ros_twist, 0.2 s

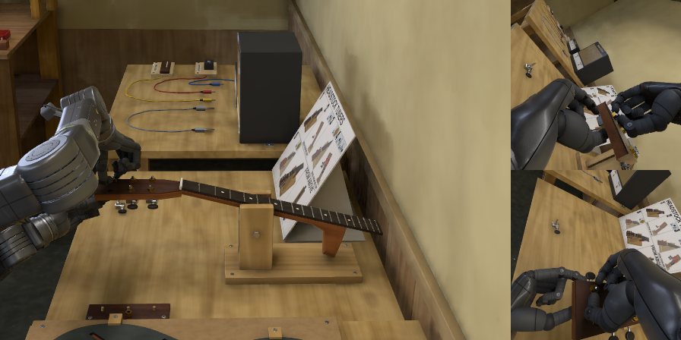R 469 57 193, 0 -1 -100, 67 75 -1, 7, tips 17 31 106, 18 63 108, 7 43 74, -10 40 66, -21 39 59. L 456 62 169, 95 -19 26, -19 -98 -2, 15, tips 15 -26 124, 15 -67 126, 7 -45 65, -10 -43 58, -22 -41 53. Base. Camera 295 -1468 865, 28 88 -39, 96 -30 2

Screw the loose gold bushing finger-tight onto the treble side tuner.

right_twist: {linear: {x: 0.001, y: 0.008, z: 0.001}, angular: {x: 0.01, y: 0.00, z: 1.77}}
right_gripper: {position: 0.007}
right_thumb: {thumb_x: 0.000, thumb_y: 0.000, thumb_z: 0.000}
right_index: {index_x: 0.000, index_y: 0.000, index_z: 0.000}
right_middle: {middle_x: 0.000, middle_y: 0.000, middle_z: 0.000}
right_ring: {ring_x: 0.000, ring_y: 0.000, ring_z: 0.000}
right_little: {little_x: 0.000, little_y: 0.000, little_z: 0.000}
left_twist: {linear: {x: -0.020, y: 0.008, z: -0.031}, angular: {x: 0.01, y: 0.04, z: -0.04}}
left_gripper: {position: 0.017}
left_thumb: {thumb_x: 0.000, thumb_y: 0.000, thumb_z: 0.000}
left_index: {index_x: 0.000, index_y: -0.009, index_z: 0.000}
left_middle: {middle_x: 0.000, middle_y: 0.006, middle_z: 0.020}
left_ring: {ring_x: 0.000, ring_y: 0.008, ring_z: 0.022}
left_little: {little_x: 0.005, little_y: 0.007, little_z: 0.017}
cmd_vel: {linear: {x: 0.000, y: 0.000}, angular: {z: 0.00}}
